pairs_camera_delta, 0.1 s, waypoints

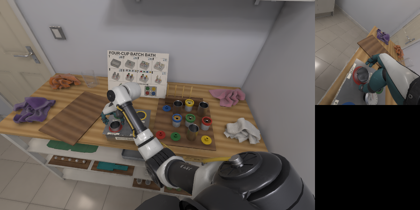R -217 86 732, 0 72 69, -99 -9 9, 67, tips 15 6 125, 24 88 126, 7 88 126, -10 41 63, -22 39 57. Base. Head -37 45. Camera 695, 0 -71 -70

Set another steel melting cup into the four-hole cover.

position x=+77 y=-48 z=+3 rotation rx=-0.1 ry=+0.1 rz=+0.0 grip=-1 thumb thumb_x=+0 thumb_y=+1 thumb_z=+0 index index_x=+0 index_y=+0 index_z=+0 middle middle_x=+0 middle_y=+0 middle_z=+0 ring ring_x=+0 ring_y=+0 ring_z=+3 little little_x=+1 little_y=+0 little_z=+2 | base forward=+0 left=+0 turn_left=+0.0 | head pan=+0.5 tilt=+0.1
